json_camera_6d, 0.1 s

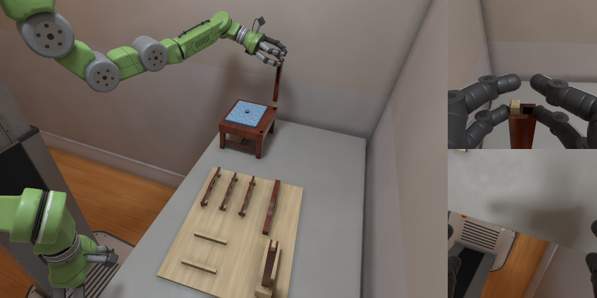R -285 295 591, 1 76 65, -5 65 -76, 126, tips 18 -74 147, 18 74 147, -18 74 147, -18 -74 147. L 213 -339 1010, 87 49 -7, -39 59 -71, 8, tips 18 14 143, 18 -9 142, -18 -19 146, -18 19 146. Base. Camera 735, 0 -77 -64
{"right": {"position": [-0.285, 0.295, 0.591], "rotation": [0.999, 0.026, -0.040, -0.047, 0.647, -0.761], "gripper": 0.126, "thumb": [0.018, -0.074, 0.147], "index": [0.018, 0.074, 0.147], "middle": [-0.018, 0.074, 0.147], "ring": [-0.018, -0.074, 0.147]}, "left": {"position": [0.213, -0.339, 1.010], "rotation": [0.311, -0.639, -0.703, -0.391, 0.588, -0.708], "gripper": 0.008, "thumb": [0.018, 0.014, 0.143], "index": [0.018, -0.009, 0.142], "middle": [-0.018, -0.019, 0.146], "ring": [-0.018, 0.019, 0.146]}, "base": [0.000, 0.000, 0.000]}

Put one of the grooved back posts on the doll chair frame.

{"right": {"position": [-0.285, 0.295, 0.591], "rotation": [0.999, 0.025, -0.041, -0.047, 0.647, -0.761], "gripper": 0.126, "thumb": [0.018, -0.074, 0.147], "index": [0.018, 0.074, 0.147], "middle": [-0.018, 0.074, 0.147], "ring": [-0.018, -0.074, 0.147]}, "left": {"position": [0.213, -0.339, 1.010], "rotation": [0.311, -0.639, -0.703, -0.391, 0.588, -0.708], "gripper": 0.001, "thumb": [0.018, 0.007, 0.140], "index": [0.018, 0.000, 0.137], "middle": [-0.018, 0.006, 0.135], "ring": [-0.018, -0.006, 0.135]}, "base": [0.000, 0.000, 0.000]}
